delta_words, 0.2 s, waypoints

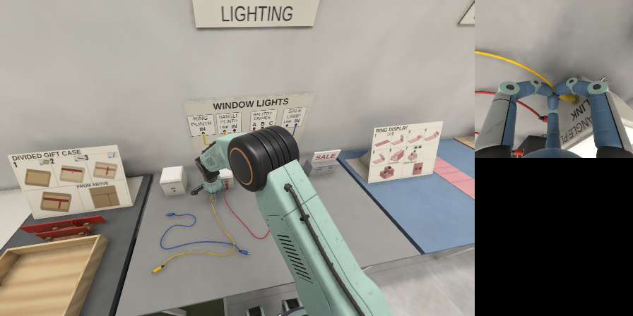R -116 675 464, -2 99 13, -18 -13 98, 4, tips 0 -10 132, 10 4 132, -9 3 132. Base. Head -9 43. Camera 705, 0 68 73, 100 0 0

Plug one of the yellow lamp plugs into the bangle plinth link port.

R left 1 away 9 tipaway 0 close 4t500502499i497499499m504499497 E500500
